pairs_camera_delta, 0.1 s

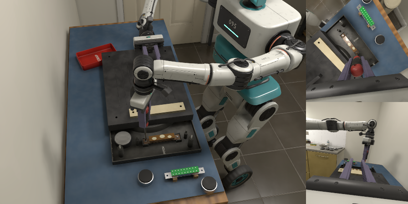R 5 -152 1214, 17 76 -62, -99 12 -12, 32. L -31 68 1095, 0 67 74, -35 69 -63, 33. Base. Camera 1020, 1 -67 -74

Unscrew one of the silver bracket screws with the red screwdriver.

R: position x=+0 y=+0 z=+0 rotation rx=-0.1 ry=+0.0 rz=+0.0 | L: position x=+0 y=-3 z=-2 rotation rx=-0.2 ry=+15.5 rz=+17.0 grip=-14 | base forward=+0 left=+0 turn_left=+0.0
